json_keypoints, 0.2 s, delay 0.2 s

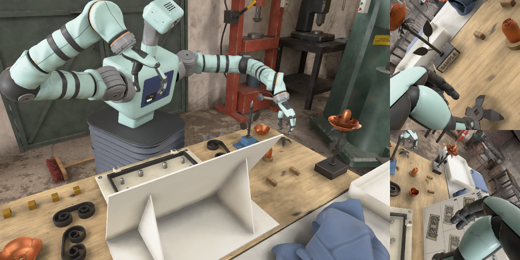R 400 -321 333, 0 0 -100, 91 41 0, 50, tips 13 8 104, 18 70 105, 4 70 105. L 648 193 63, 3 -1 -100, -90 43 -4, 20, tips 13 -17 104, 13 -62 105, 6 -36 62. Base. Camera 891 -830 576, -49 73 -47, 83 56 1
{"right": {"points": [400.0, -321.4, 452.8, 368.1, -335.6, 332.8, 431.5, -306.7, 332.7], "thumb": [13.0, 8.0, 104.2], "index": [17.5, 70.2, 105.3], "middle": [3.8, 70.4, 105.4]}, "left": {"points": [644.0, 194.2, 182.6, 630.2, 201.3, 61.9, 666.2, 184.1, 63.4], "thumb": [12.7, -16.7, 104.3], "index": [12.6, -62.2, 105.0], "middle": [5.5, -36.2, 62.4]}, "base": [0.0, 0.0, 0.000]}

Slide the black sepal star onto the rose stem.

{"right": {"points": [400.0, -321.3, 452.8, 368.3, -335.4, 332.8, 431.5, -306.6, 332.8], "thumb": [13.1, 7.9, 104.2], "middle": [3.9, 70.4, 105.3]}, "left": {"points": [644.5, 192.3, 148.0, 631.0, 199.3, 27.4, 666.4, 182.4, 28.8], "thumb": [12.6, -16.8, 104.3], "middle": [5.5, -36.3, 62.5]}, "base": [-0.1, -0.2, 0.000]}
